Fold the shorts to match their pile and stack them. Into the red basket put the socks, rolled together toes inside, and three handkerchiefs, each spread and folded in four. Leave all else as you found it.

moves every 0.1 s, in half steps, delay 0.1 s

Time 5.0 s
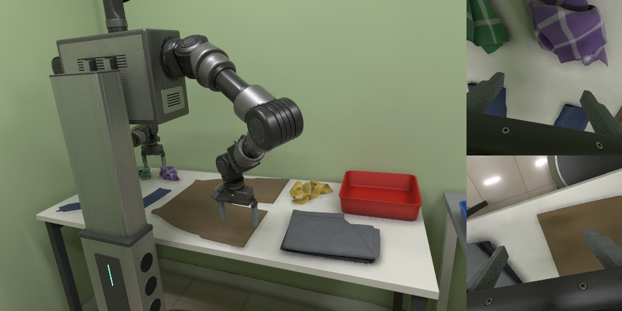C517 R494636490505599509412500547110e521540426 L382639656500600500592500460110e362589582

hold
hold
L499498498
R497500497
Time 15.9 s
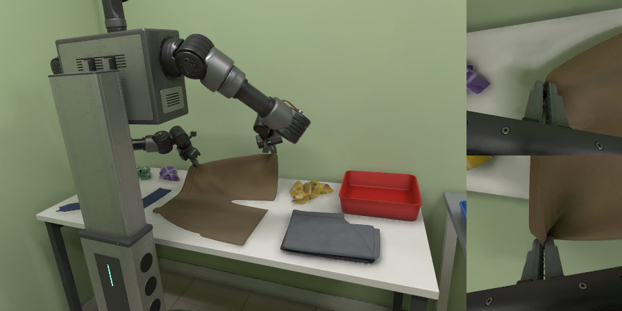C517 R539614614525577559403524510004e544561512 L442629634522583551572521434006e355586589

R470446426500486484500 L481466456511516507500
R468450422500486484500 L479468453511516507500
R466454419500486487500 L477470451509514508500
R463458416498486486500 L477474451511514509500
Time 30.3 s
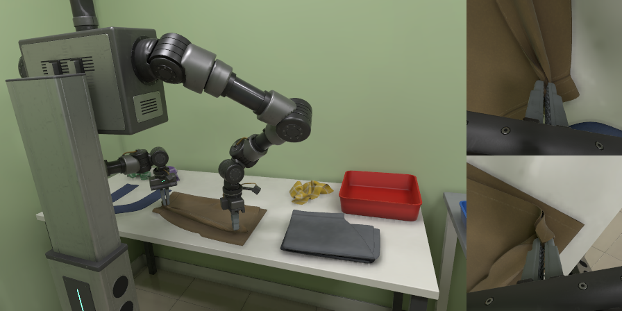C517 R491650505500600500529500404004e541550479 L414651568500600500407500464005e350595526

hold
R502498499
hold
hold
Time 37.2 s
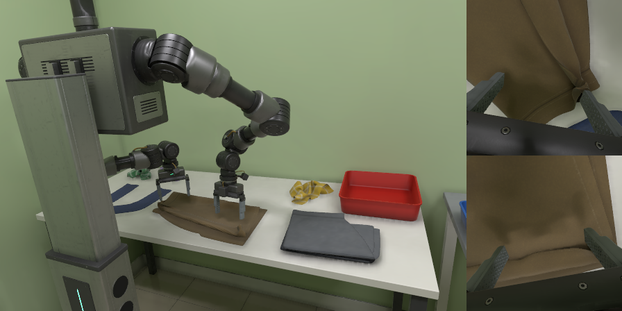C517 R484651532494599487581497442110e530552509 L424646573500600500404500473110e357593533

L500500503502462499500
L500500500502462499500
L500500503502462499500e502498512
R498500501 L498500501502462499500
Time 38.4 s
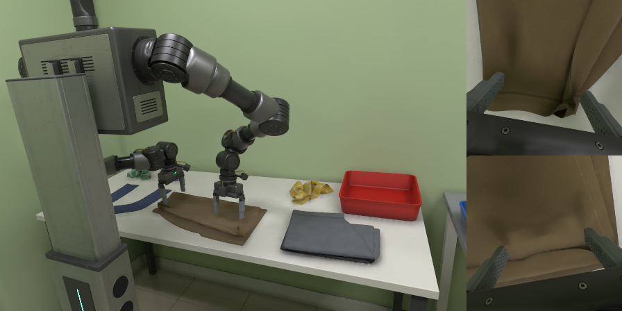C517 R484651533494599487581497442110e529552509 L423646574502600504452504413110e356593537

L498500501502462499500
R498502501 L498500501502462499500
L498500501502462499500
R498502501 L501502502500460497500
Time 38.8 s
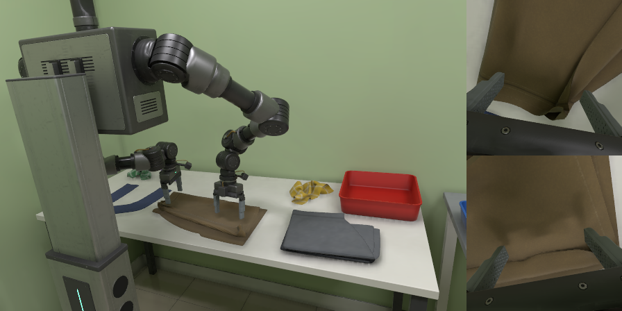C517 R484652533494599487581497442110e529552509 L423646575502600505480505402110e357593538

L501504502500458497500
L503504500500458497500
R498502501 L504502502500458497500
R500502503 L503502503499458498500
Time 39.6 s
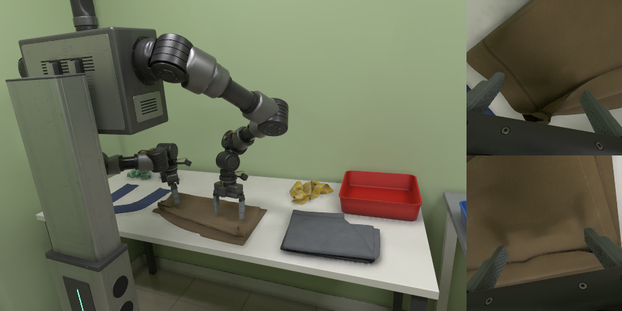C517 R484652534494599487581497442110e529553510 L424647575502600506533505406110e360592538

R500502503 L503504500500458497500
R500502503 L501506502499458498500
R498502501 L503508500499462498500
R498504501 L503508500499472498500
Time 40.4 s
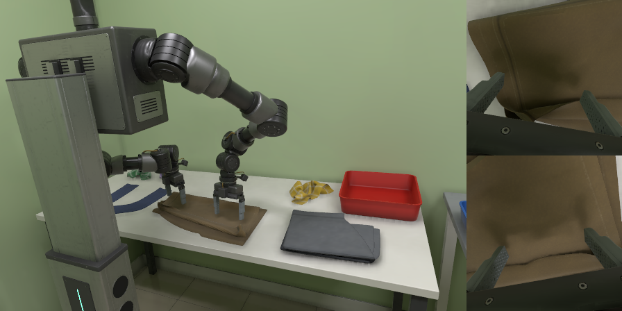C517 R484653534494599487581497442110e528553510 L425649575502600506566503425110e363591536

hold
Le478506495
R500500500 L502504499502492499500
R498504501 L502512499500474497500
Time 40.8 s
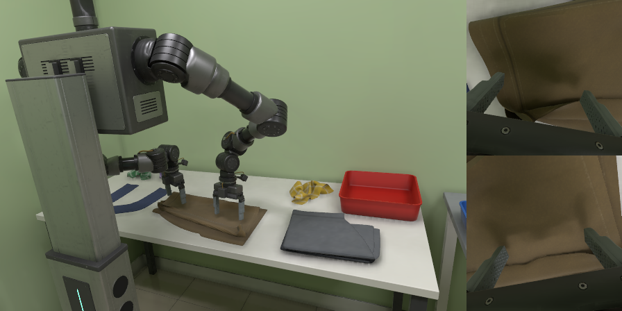C517 R484654534494599487581497442110e528553510 L424649576502600506567503426110e359593536

L504516499499460496500
R498506501 L504518499497458497500
R500510500 L504522502499468498500
R499516498 L503530500e510500481
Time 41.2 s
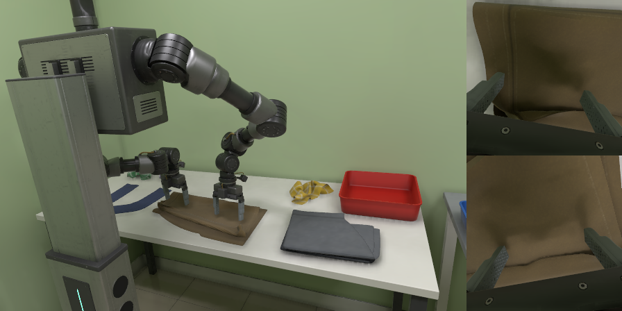C517 R483654535494599487581497442110e528554511 L425652576503600506583501444110e362592534

R499514498 L500530500500494500500
R500508500 L499518498
hold
hold
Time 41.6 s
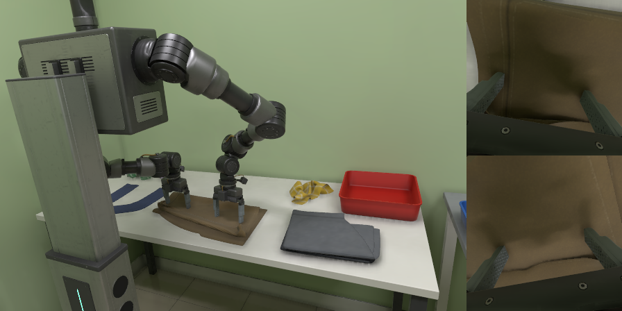C517 R483657535494599487581497442110e527555510 L425657576502600506585501448110e364592531

R500500500
R499500498 L499500498
R495500491 L496500493
R490498479 L491500484
R488498473 L489498478
R487498472 L488498476
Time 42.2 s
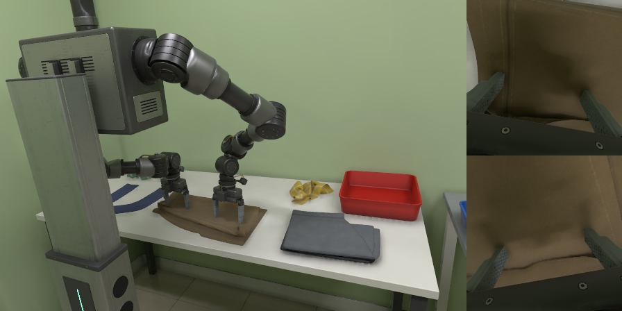C517 R482657532494599487581497442110e527555509 L424657574502600506585501448110e361593530

R487500472 L488498476
R486500470 L486500478
R487500472 L489500478
R488498473 L489500478
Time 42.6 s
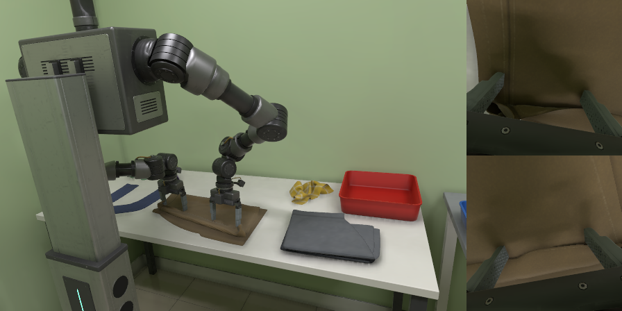C517 R480657527495599487581497442110e528557506 L422657569502600506585501448110e357594528

R488498473 L488500476
R488500473 L489500478
R492500481 L493498485
hold
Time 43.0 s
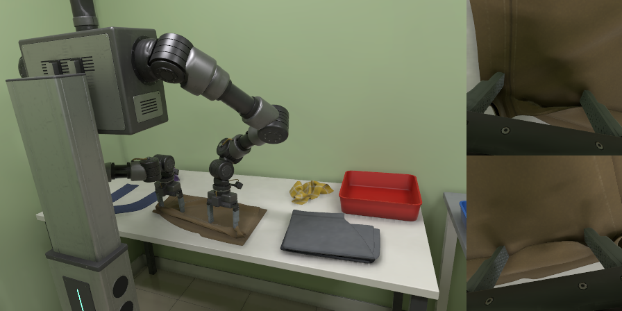C517 R478656522495599487581497442110e528557504 L420657565502600506585501448110e355594527

hold
hold
hold
R493500485 L491500486
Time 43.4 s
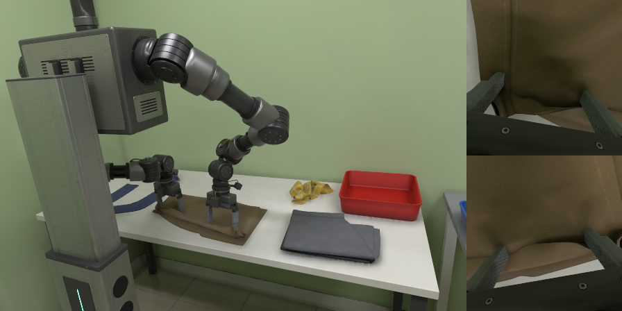C517 R477656521494599487581497442110e528558503 L420656565502600506585501448110e354594527

R488500471 L485500473
R487500459 L480502464
R487500459 L480500464
R488500461e504502483 L480500464
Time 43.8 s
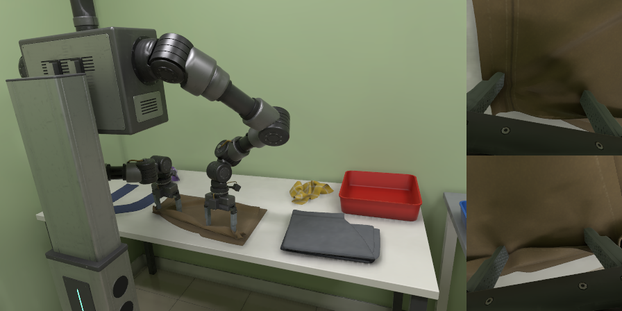C517 R476656516494599487581497442110e529558501 L418656561502600506585501448110e351595526

R488500463e504502483 L482500466
R488500463e503504482 L482502466
R485502460500500500500e502508480 L479502466
R486500462 L480500464
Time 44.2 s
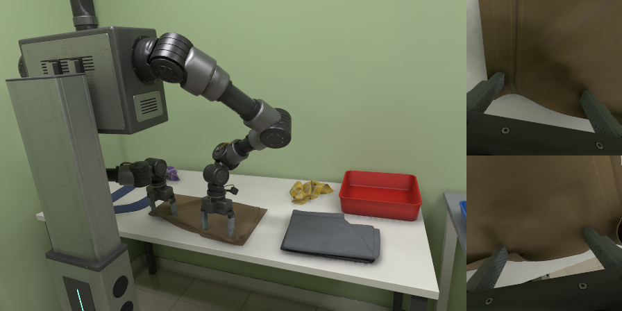C517 R473656509494599487581497442110e529559497 L414657554502600506585501448110e345595525

R486500462 L479500466
R486500462 L482500466
R489500462 L480500467
R490494466 L481496469
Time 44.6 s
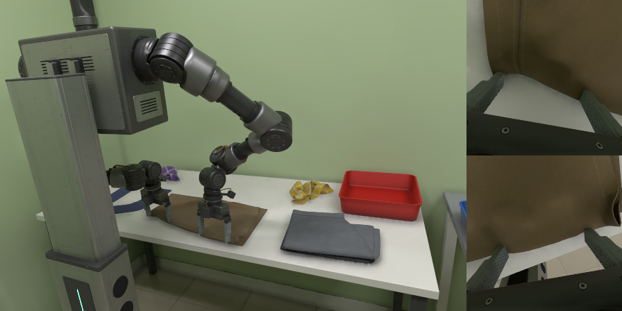C517 R470656500495599487581497442110e529561493 L410657546502600506585501448110e338595525

R491490471 L480490473
R492488475 L479488475
R495488478 L479488478500500500500
R497492484 L487492485
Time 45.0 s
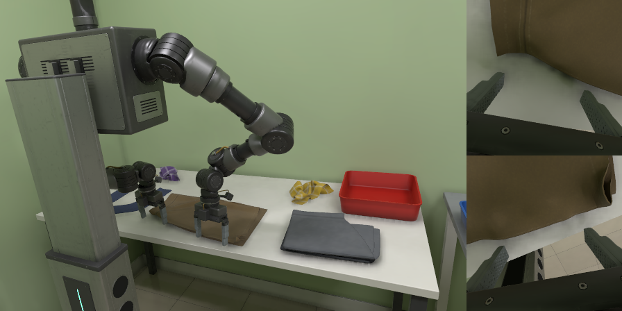C517 R469655495495599487581497442110e530561490 L406655540503600506585501448110e333595530

hold
L500500497
hold
hold
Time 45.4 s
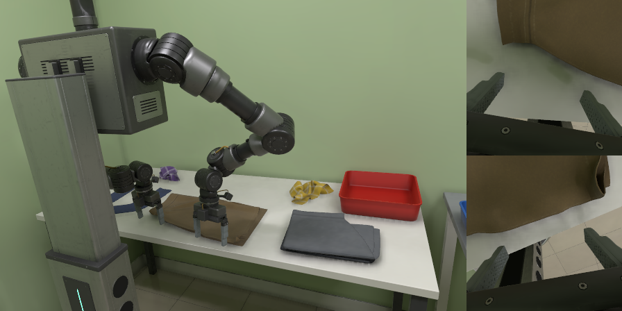C517 R468654493494599487581497442110e530561489 L405654539503600506585501448110e333594531

R479490531507496496460 L478488521503498497500
R459480563515494493500 L457476542506498498500
R443474584519492492500 L440468556507496496500
R443474587519494492500e435518599 L440470556506496495500
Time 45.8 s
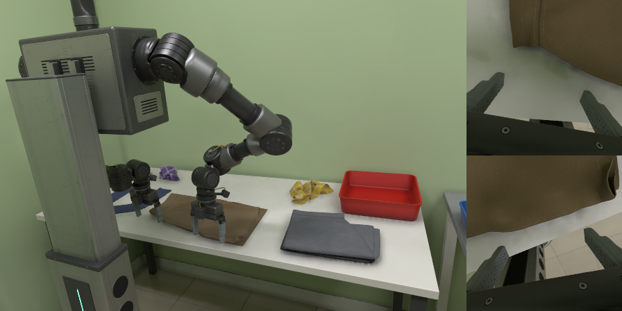C517 R464652500497600494583499444098e524564498 L400651544503600509586502449110e325593537

R443474584519494492500e427500624 L441470555506496495500
R446474582518492490500e417480643 L446470551507496496500
R448474581518492490500e403462649 L444468552509496498500
R448474581518492490500e394450644 L443470553509496498500
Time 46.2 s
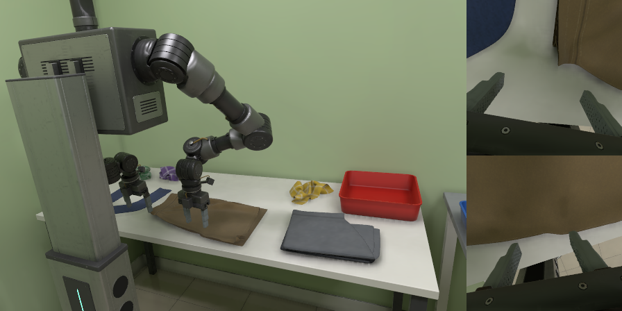C517 R454647515502600505585501447070e513564517 L389646553506599513587501451110e316590541

R446474582518494490500e386440635 L441470555507496496500
R446476582516494491500e381434616 L443472553507496496500
R442486580515494493500e391452581 L444478555505496496500
R439498580514494491500 L445484556503496497500
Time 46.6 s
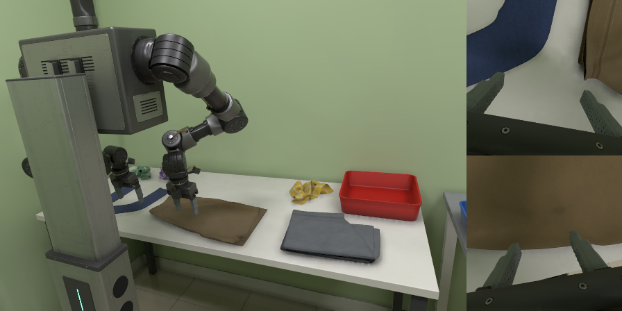C517 R442642533508598519588502452070e486550547 L377639565509598518588501453110e304586540

R436504580512494493500 L445490556503496497500e513516403
R436506580512496493500 L445490559504496499500e530518399
R436506580510496494500 L442494559503494500500e550520398
R435506581510494494500e434504506 L438494560503494500500
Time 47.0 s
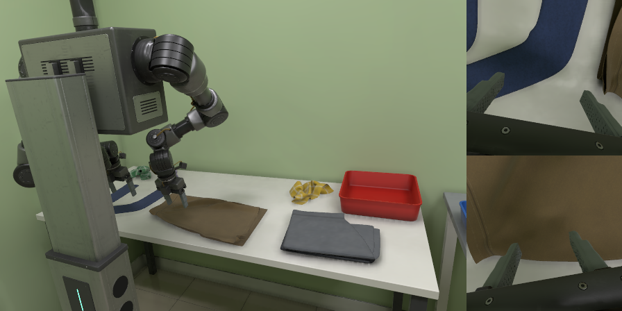C517 R431642547512596526589501455070e474549550 L367637575510597520589500455110e307589525

R434506584513494494500 L438494560504496499500
R435506581513496494500e436510496 L442492559504496499500e563514479
R433506582513496494500e442522486 L445492559503494500500e563512491
R440504574510496494500e454530479 L447494555503496500500e549510509
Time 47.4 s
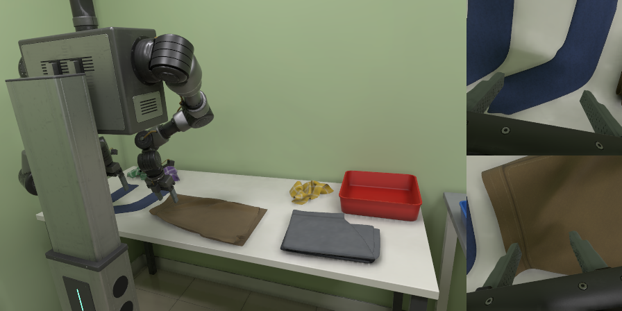C517 R418644563515593534591501458070e461550551 L355635586511597522591499458110e319593514

R462504548507496496500e473524483 L464496535e530506511
Le509502508
R500500503
hold
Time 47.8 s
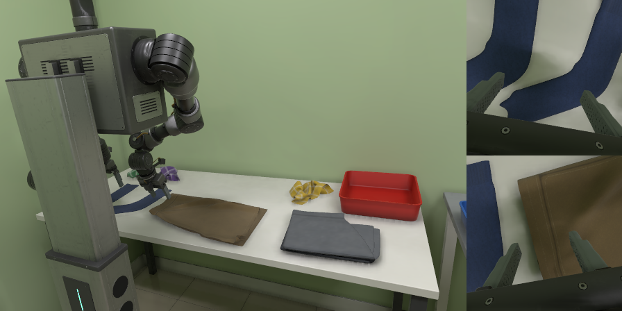C517 R409645574517591538592500460070e454554548 L348634594511597523591499459110e326594516

L502500499500498500500
hold
hold
Re513524484
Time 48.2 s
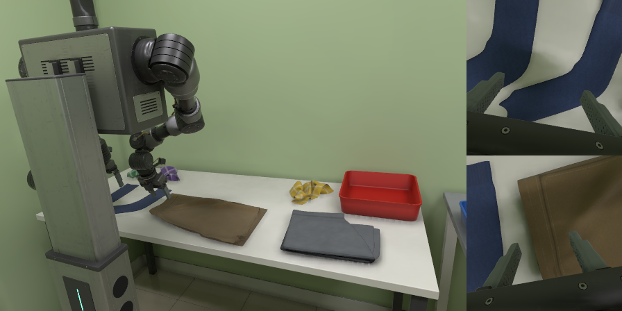C517 R410644574517591539592500460070e454554548 L348634594510597523592500460110e326594516

R499500498e524550464
Re528564450
Re524560448
Re523558447
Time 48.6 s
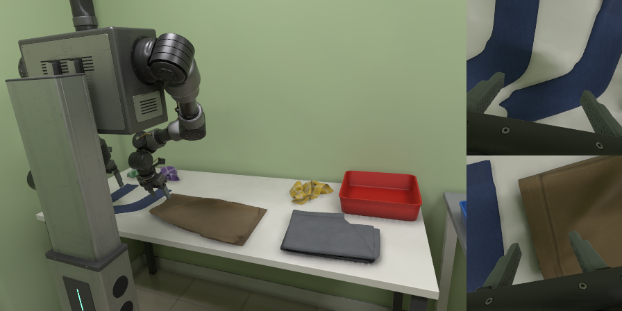C517 R409644573517591539592500460070e458562543 L348634594511597523592500460110e326594516

Re519554445
Re517550446
Re517544449
R503500500e517538452
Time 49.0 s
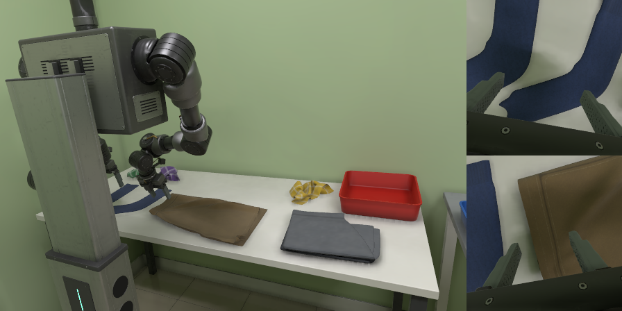C517 R409645573517591538592500460070e462574529 L348634594511597523592500460110e326594516

Re517532455
Re518528459
R498504501e513520468
R498534501500500494500e497504497
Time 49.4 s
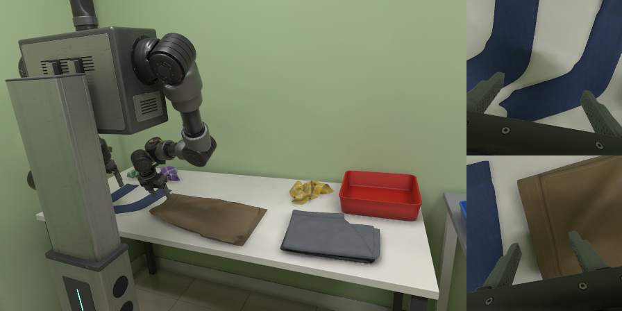C517 R410645573517591538592500460070e464579523 L348634594511597523592500460110e326594516

R497560503497500490500
R500560506497500490500
R501540504
R500526500
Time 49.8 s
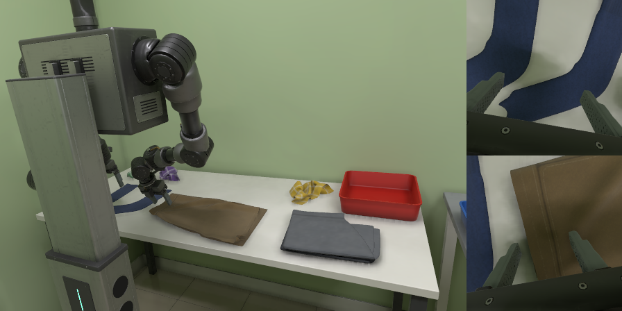C517 R409654574522590537591494460070e460578525 L348634594511597523592500460110e326594516

R500522497
R500514497
hold
R500502500
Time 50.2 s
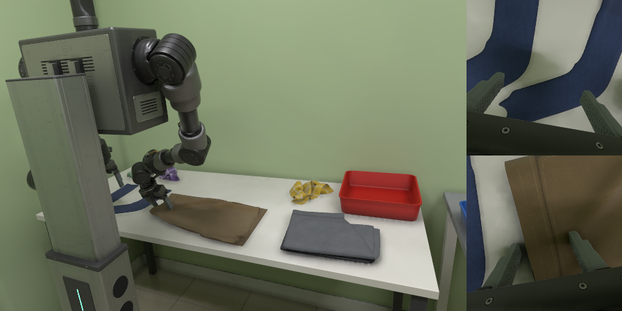C517 R410658574522590537591494460070e459578525 L348634593510597523592500460110e326594516

hold
hold
R507502496500500500483
R515502493
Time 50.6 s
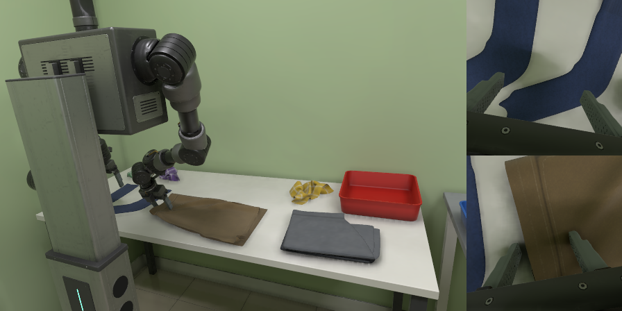C517 R410658574522590537591494460070e459578525 L348634593511597523592500460110e326594516

hold
R506502498500500503497
R503502500500500500490
R502502499500500500500
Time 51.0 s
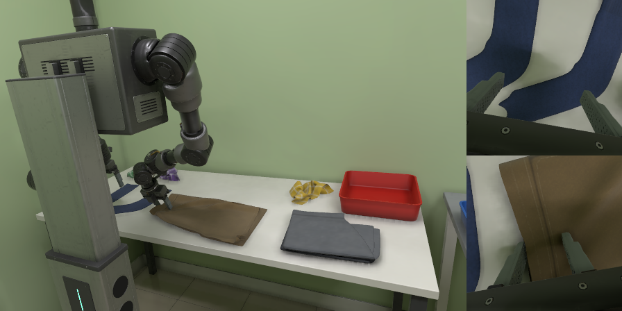C517 R412658573522590537591494460043e462578525 L348634593511597523592500460110e326594516

R499502498500500500509
hold
hold
R507502496500500503490
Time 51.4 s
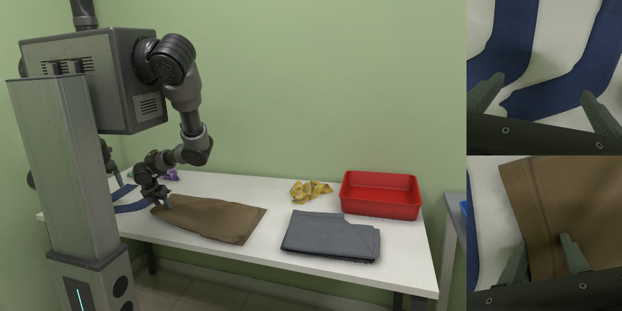C517 R411658573523590537591494460052e461578525 L348634594511597523592500460110e326594516

R513502494
R513502494
hold
hold
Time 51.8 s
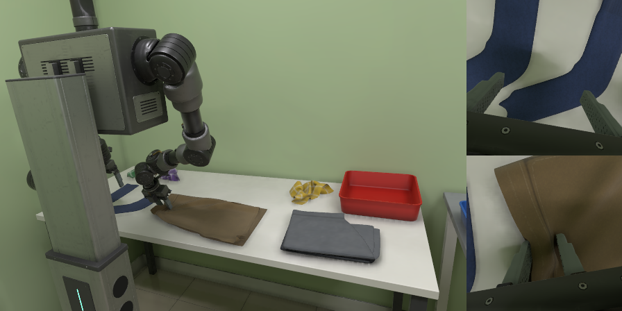C517 R413658572522590537591494460036e464579524 L348634593510597523592500460110e326594516

hold
hold
hold
R510504497500500500490
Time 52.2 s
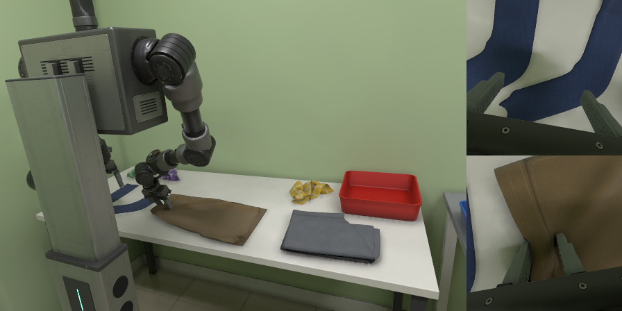C517 R413658572522590537591494460036e464579524 L348634594511597523592500460110e326594516

R516504494500500500490
R515504496500500500490
R507502496500500500490
R504504499500500500490
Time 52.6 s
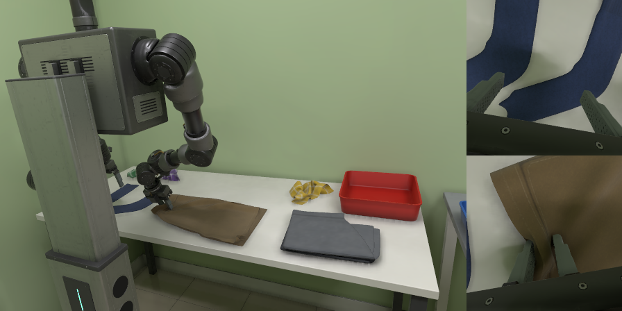C517 R415658572522590537591494460021e466579523 L348634593511597523592500460110e326594516

hold
hold
hold
hold
R504504499498500501491
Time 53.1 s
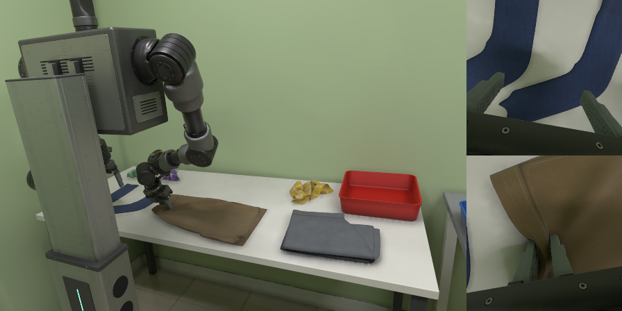C517 R415658572522590537591494460018e466579523 L348634593511597523592500460110e326594516

R507504496498500501491
R507504496500500500494
R506504498500500500494
R503506497499500498495
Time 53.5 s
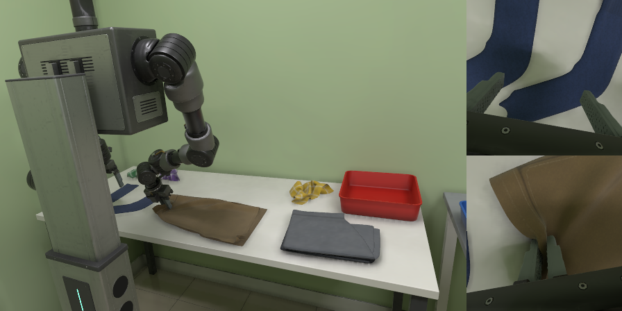C517 R416657571522590538592494460009e467579523 L348634594511597523592500460110e326594516

R503506497497500500495
R503506497
hold
R503506497500500500500
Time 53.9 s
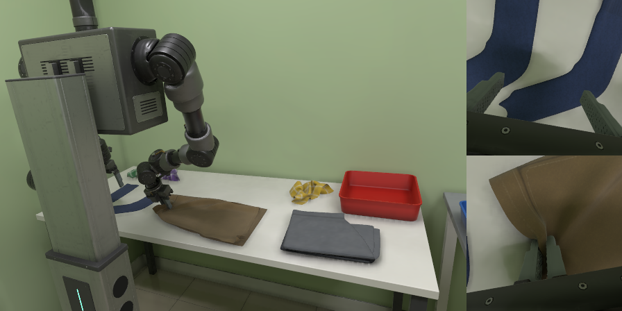C517 R416657572522590537591494460008e467579523 L348634594511597523592500460110e326594516

hold
hold
hold
Re498494507
Re494484521
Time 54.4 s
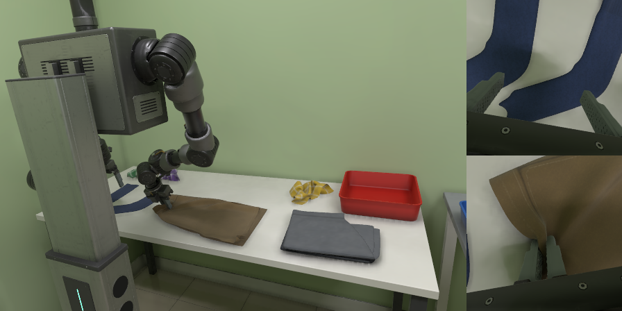C517 R416657571522590537591494460008e467579523 L348634594511597523592500460110e326594516

Re489476533
Re484472540
Re481468542
Re478464545
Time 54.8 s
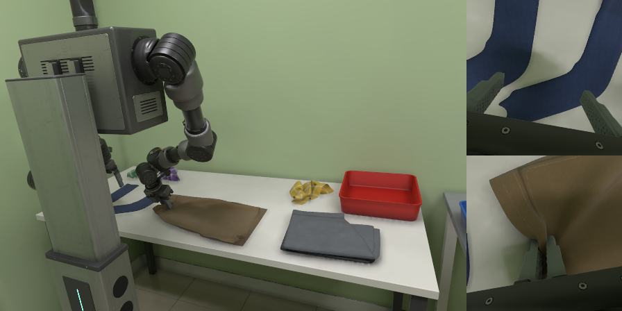C517 R416657571522590538592495460008e464573531 L348634594511597523592500460110e326594516

R505488496498500501500e493470535
R506460495500500506500
R512436493502500509500
R518426493503500510500
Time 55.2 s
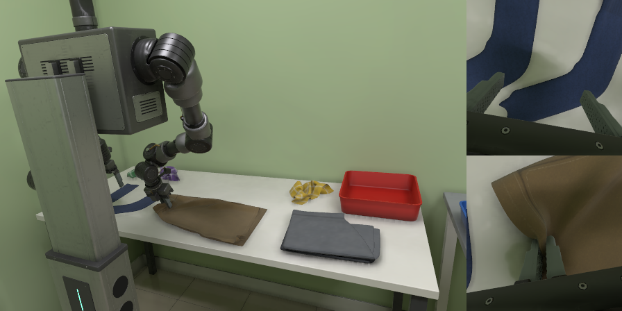C517 R416654571520590538592496460008e464570535 L348634594511597523592500460110e326594516

R522428492505500509500e535504492
R522432492505500509500e524450548
R528436490505500509500e519392597
R542438485502500506500e524372603
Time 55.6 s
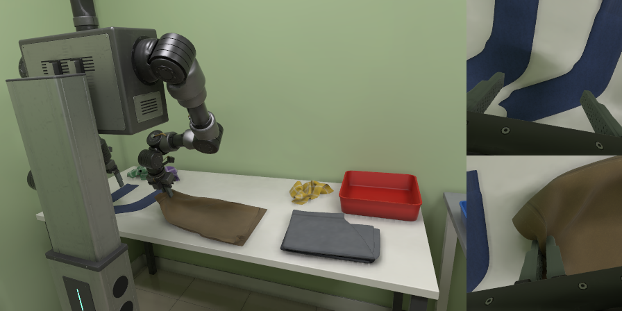C517 R420639569512590542592505461007e473562541 L348634593510597523592500460110e326594516

R554440478501502507500e535390573
R560440475502502509500e546408548
R565444472502500509500e552416534
R568448469502500509500e554416527
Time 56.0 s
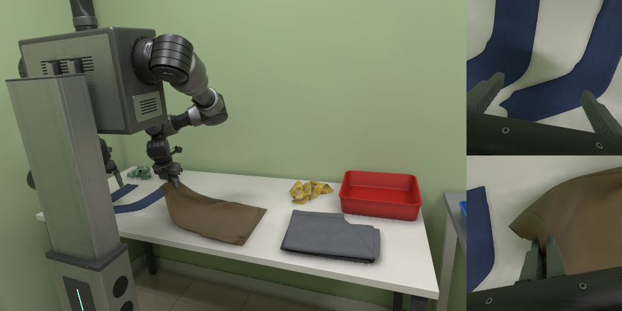C517 R429628566508590543591511460007e478547551 L348634594511597523592499460110e326594516

R571452469503500510500e563422513
R574458467503500510500e581442494
R580462464503500510500
R583470462503500510500
